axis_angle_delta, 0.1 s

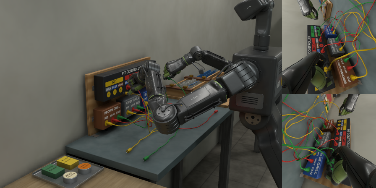R 561 -196 212, 66 -24 -72, 34 94 0, 3, tips 17 34 106, 18 59 108, 6 45 63, -10 43 56, -22 41 51. L 573 178 212, 68 24 -69, -33 95 1, 3, tips 18 -34 106, 19 -58 108, 6 -45 63, -10 -43 56, -22 -42 51. Base. Camera -276 1438 653, 50 -82 -28, -85 -52 0

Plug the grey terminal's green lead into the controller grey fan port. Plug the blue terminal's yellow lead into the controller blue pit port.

right position: 3.9 3.1 -0.1; rotation: 0.00 -0.03 1.00 12.0; gripper: 0.0; thumb: 0.1 1.0 -0.5; index: 0.2 -0.9 -0.5; middle: 0.0 0.0 0.0; ring: 0.0 0.0 0.0; little: 0.1 0.0 0.1
left position: 2.7 -2.1 -0.3; rotation: 0.00 0.01 -1.00 11.5; gripper: 0.0; thumb: 0.1 -1.0 -0.5; index: 0.1 1.0 -0.6; middle: 0.0 0.0 0.0; ring: 0.0 0.0 0.0; little: 0.0 0.0 0.0
base: 0.0 0.0 0.0
